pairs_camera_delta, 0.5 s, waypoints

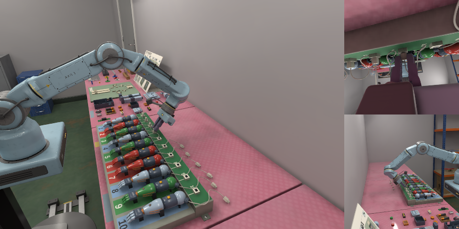R -77 57 913, -57 81 10, 40 39 -83, 11. Base. Camera 492, -3 -90 -44

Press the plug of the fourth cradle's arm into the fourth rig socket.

position x=+1 y=+1 z=+0 rotation rx=-0.1 ry=-0.6 rz=+0.2 grip=-11 | base forward=+0 left=+0 turn_left=+0.0
